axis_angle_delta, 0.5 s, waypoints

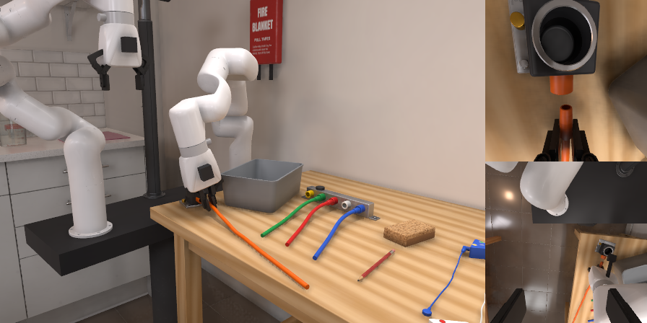R 228 -280 362, 0 0 -100, 0 100 0, 89. L 375 -118 39, 8 25 -97, 29 92 26, 12. Camera 1137 -766 372, -68 70 -21, 72 70 0

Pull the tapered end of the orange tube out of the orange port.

right position: 0.0 0.0 0.0
left position: -0.8 0.9 18.1; rotation: -0.97 0.25 -0.01 21.3; gripper: 0.0
